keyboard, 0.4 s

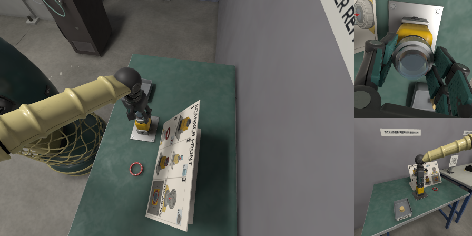R -148 671 350, 0 100 0, -94 0 33, 53. Camera 813, 1 89 45, 100 -2 0

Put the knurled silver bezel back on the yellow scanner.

> z13
